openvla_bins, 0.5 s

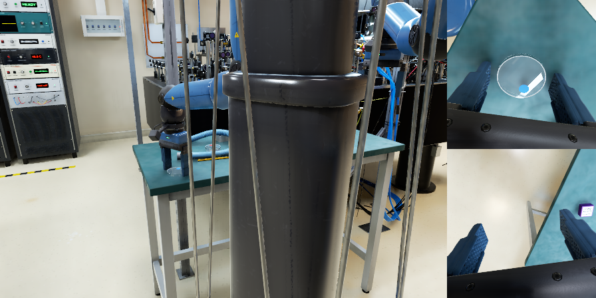R 470 -174 931, 2 95 31, -77 -19 61, 94. L -149 62 974, 2 95 31, -77 -19 61, 76. Base. Camera 1117, -2 -95 -31

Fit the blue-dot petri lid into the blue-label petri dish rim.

128 128 128 128 128 128 255 128 128 128 128 128 128 179 128 128 128
